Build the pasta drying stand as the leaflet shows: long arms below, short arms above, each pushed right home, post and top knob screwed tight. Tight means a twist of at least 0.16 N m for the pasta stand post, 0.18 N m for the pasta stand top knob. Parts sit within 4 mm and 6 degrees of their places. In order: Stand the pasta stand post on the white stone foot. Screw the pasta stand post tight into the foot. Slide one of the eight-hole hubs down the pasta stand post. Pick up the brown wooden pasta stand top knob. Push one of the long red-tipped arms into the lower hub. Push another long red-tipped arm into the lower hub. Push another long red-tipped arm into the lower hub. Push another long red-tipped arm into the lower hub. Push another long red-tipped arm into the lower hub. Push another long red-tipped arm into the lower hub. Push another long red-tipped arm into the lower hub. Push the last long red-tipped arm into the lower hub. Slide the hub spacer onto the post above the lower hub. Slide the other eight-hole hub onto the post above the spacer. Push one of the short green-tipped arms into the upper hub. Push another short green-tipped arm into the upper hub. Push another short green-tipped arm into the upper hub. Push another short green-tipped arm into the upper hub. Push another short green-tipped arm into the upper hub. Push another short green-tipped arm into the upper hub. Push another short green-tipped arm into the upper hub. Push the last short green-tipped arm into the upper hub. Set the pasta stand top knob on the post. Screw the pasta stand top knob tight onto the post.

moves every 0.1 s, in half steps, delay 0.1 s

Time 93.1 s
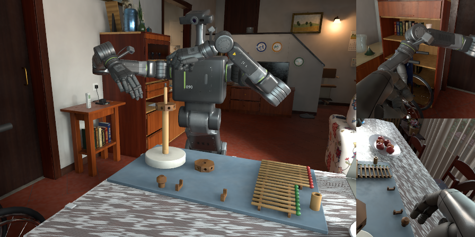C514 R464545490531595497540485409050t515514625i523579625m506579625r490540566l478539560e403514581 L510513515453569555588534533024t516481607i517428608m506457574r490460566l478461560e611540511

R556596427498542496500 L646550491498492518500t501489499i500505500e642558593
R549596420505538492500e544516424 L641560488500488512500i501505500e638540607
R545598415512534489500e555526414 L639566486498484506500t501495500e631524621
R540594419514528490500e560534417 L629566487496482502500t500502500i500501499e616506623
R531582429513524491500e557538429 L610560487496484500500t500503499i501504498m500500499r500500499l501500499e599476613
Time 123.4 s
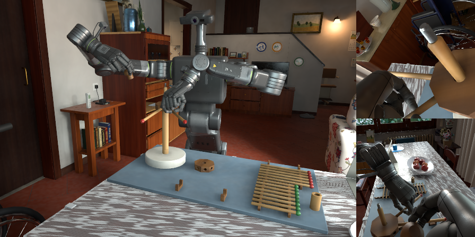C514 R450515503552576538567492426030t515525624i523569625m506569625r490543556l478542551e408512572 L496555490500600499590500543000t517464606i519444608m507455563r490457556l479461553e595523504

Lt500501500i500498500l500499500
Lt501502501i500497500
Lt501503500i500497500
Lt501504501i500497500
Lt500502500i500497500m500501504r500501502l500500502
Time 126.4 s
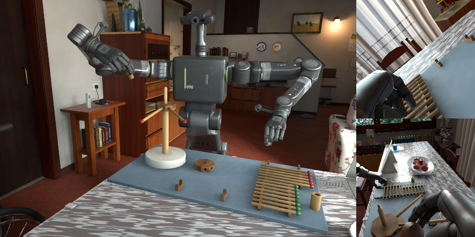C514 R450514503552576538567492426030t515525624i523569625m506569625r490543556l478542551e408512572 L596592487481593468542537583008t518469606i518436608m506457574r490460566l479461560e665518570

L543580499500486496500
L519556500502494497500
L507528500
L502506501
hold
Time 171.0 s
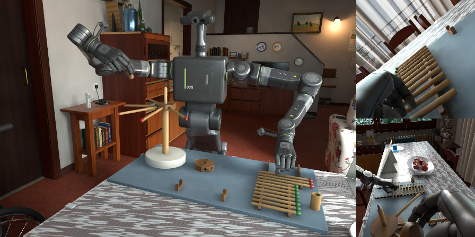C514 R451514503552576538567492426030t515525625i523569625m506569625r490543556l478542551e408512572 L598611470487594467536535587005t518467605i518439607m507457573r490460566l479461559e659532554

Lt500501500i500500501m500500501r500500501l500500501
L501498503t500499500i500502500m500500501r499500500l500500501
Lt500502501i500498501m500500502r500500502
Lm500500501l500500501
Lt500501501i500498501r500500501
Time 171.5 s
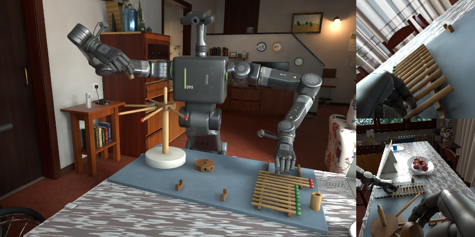C514 R450514503552576538567492426030t515525625i523569625m506569625r490543556l478542551e408512572 L598612470486594468537535586003t518467606i518440607m507457574r490460566l478461559e659532554

Lt500496501i500504501
hold
Lt500496500i500505500
Lt500501499i500501499
L500500500t501499498i501503498m500500499r500500499l501500499
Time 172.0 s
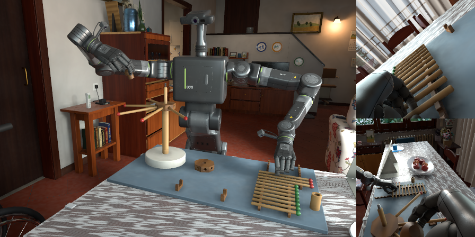C514 R450514503552576538567492426030t515525625i523569625m506569625r490543556l478542551e408512572 L598612470486594468536535586000t517464607i518442608m507457574r490460566l478461560e659532554

Lt501496497i501505497m500500497r500500497l501500497
Li501506497
Lt500495498m500500497r500500497l501500497
Lt500495498m500500497r500500497l501499497
Lm500500497
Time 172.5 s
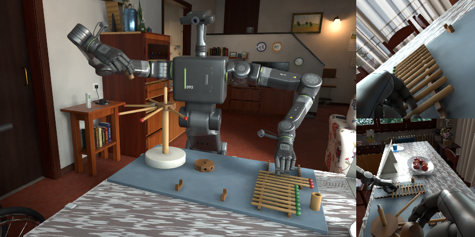C514 R450514503552576538567492426030t515525625i523569625m506569625r490543556l478542551e408512572 L598612470486594468536535586000t518464605i519443607m507457570r490460562l479461556e659533554

L501488503i501506498m500500497r500500497l500500498
L501466503m500500497r500499497l500500498
L490438505
L466414512502498501500t500495498i501506497m500500497r500499498l500499498
L438404522504500500500
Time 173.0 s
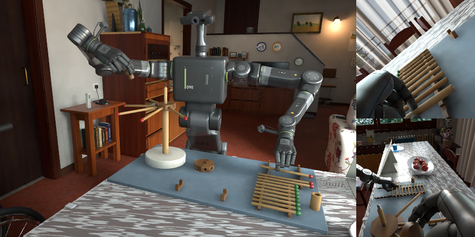C514 R451514503552576538567492426030t515525625i523569625m506569625r490543556l478542551e408512572 L594600471486594468536535587000t517464606i519444608m507457565r490459558l479460552e660527556

L412404534507500500500m500499498r500499498
L393412541508502498500
L382418544509500496500m500499499l500499499
L379422544512500496500m500499499r499499499e464540434
L377424545512500496500
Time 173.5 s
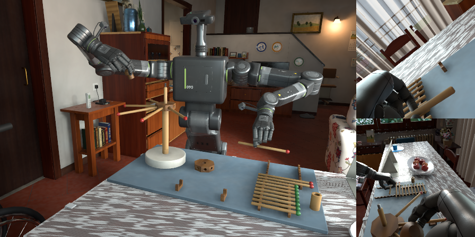C514 R450514503552576538567492426030t515525625i523569625m506569625r490543556l478542551e408512572 L568580481488596476536527589000t517464606i519444608m507455563r490458556l478459551e656531548

L377424545513498494500
L378424543515496491500
L378420543516496489500
L378420543519496486500e341502370
L381422543517494485500e327476385
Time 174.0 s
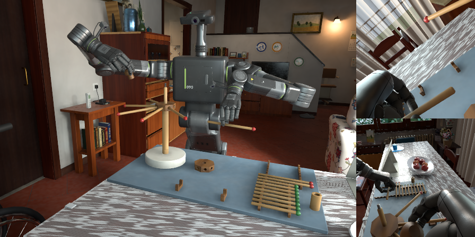C514 R450515503552576538567492426030t515525625i523569625m506569625r490543556l478542551e408512572 L541563491495599487536514592000t517464606i519444608m507455563r490458556l478458551e629539520

L379426544517492485500e322440403
L388442542514492485500e344414429
L409468535510494488500e385410458
L443492523e434436481
L475500513e473470494
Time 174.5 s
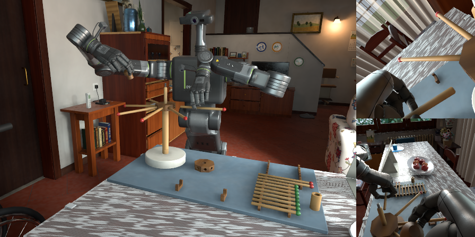C514 R450515503552576538567492426030t515525625i523569625m506569625r490543556l478542551e408512572 L517553500507600497532500595000t517464606i519444608m507455563r490458556l478458551e597523504

L498500503502500501500
hold
L503500499
hold
hold
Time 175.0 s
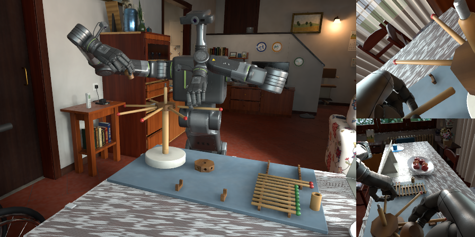C514 R450515503552576538567492426030t515525625i523569625m506569625r490543556l478542551e408512572 L516553500506600498532500595000t517464606i519444608m507455563r490458556l478458551e596522504

hold
L503500502
hold
hold
hold
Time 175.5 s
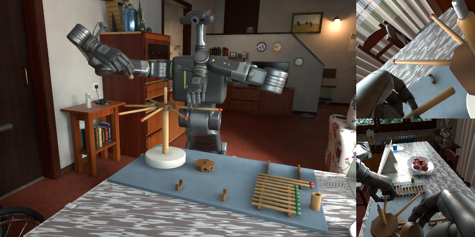C514 R450515503552576538567492426030t515525625i523569625m506569625r490543556l478542551e408512572 L516553500506600498532500595000t517464606i519444608m507455563r490458556l478458551e596522504

Lt501495498i501506496r500499500l501501501
hold
hold
Ll501501501
hold
Li501505497l501501501
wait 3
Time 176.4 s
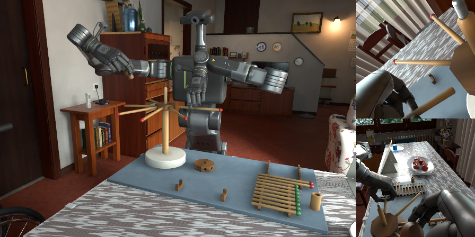C514 R450515503552576538567492426030t515525625i523569625m506569625r490543556l478542551e408512572 L517553500506600498532500595000t517464606i519444607m507455563r490457557l479460553e596522504

hold
L503498502
hold
L504496500
hold
L503498502
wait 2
L497496501498498499500e491488499
L493494500498494496500e483478496
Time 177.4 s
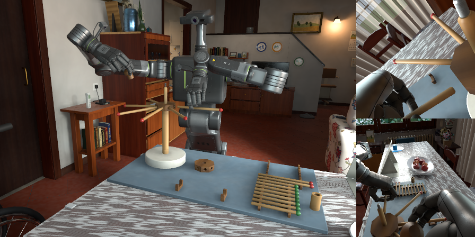C514 R450515503552576538567492426030t515525625i523569625m506569625r490543556l478542551e408512572 L517553500506600498531500595000t517464606i519444607m507455563r490457557l479460553e596521504

L485494502
L477498509e473474497
L474500512e472470499
L471498512e471476498
L474500512
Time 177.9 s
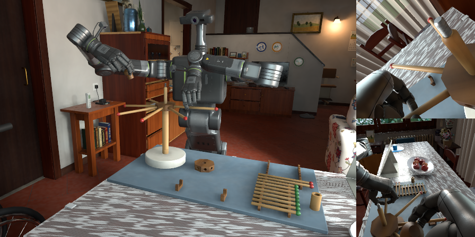C514 R450515503552576538567492426030t515525625i523569625m506569625r490543556l478542551e408512572 L511553501508600497529500596000t517464606i519444607m507455563r490457557l479460553e590515503

L475498510499502502500
L484498499499512502500
L491498487500526500500
L490498475500540500500
L483498470500552500500
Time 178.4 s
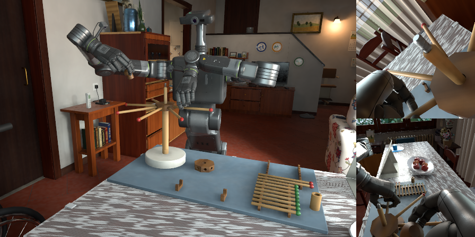C514 R450514503552576538567492426030t515525625i523569625m506569625r490543556l478542551e408512572 L506553500508600496543500590000t517464606i519444607m507455563r490457557l479460553e589516503

L477498469499558502500
L474498469499560502500
L474498474499556502500e518508502
L473498478499552502500
L476496485499544502500
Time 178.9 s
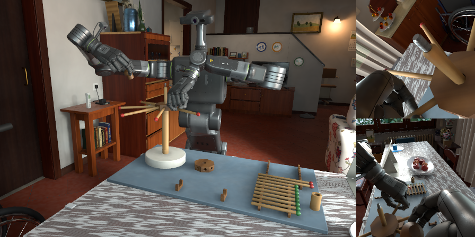C514 R450515503552576538567492426030t515525625i523569625m506569625r490543556l478542551e408512572 L500553492505600493580500560000t517464606i519444607m507455563r490457557l479460553e595518504

L479496489500536500500
L484496492500528500500
L489498495499520502500
hold
hold
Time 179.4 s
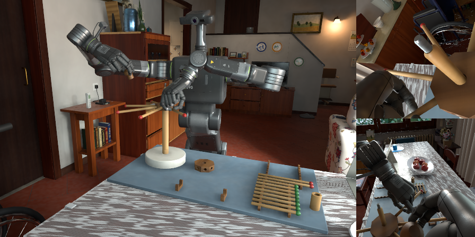C514 R450515503552576538567492426030t515525625i523569625m506569625r490543556l478542551e408512572 L495553490503600492591501541000t517464606i519444607m507455563r490457557l479460553e594520504

L505498503500496500500
L507500504500494500500
L507502504500494500500
L505504503
hold
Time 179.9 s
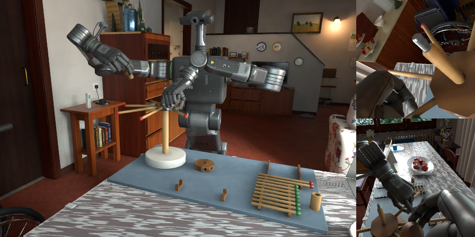C514 R450515503552576538567492426030t515525625i523569625m506569625r490543556l478542551e408512572 L496553490503600492590501544000t517464606i519444607m507455563r490457557l479460553e594520504

hold
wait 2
Rt501513496i499496499 Lt501496499i501504498l500501501
Lt500499499i500501499l500500501
Lt500501500i500499500l500499500
Lt500501500i500499500l500499500
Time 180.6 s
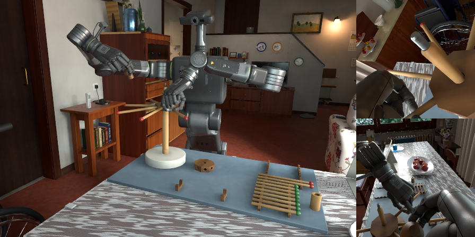C514 R450515503552576538567492426030t515525624i523570625m506569625r490543556l478542551e408512572 L496554490503600492590501544000t517464606i519444608m507455563r490457557l479461553e594520504

Lt500502500i500498500
Lt500503501i499498499
Lt500505501i499496500
Lt500503500i499496500m500501503r500502502l501500502
Lt501501499m500501506r500502504l501501504
